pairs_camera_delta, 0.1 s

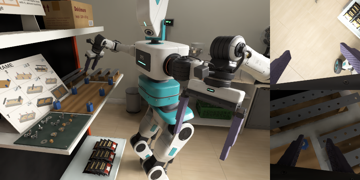R -349 -161 1191, -45 66 60, 58 -29 76, 58. L 181 145 445, -18 96 23, -67 -29 68, 128. Base. Camera 435, -1 -92 -40

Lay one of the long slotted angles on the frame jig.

R: position x=-16 y=+5 z=+10 rotation rx=-1.0 ry=+7.8 rz=+4.0 | L: position x=+0 y=+0 z=+0 rotation rx=+0.0 ry=+0.0 rz=+0.1 grip=+1 | base forward=+0 left=+0 turn_left=+0.0
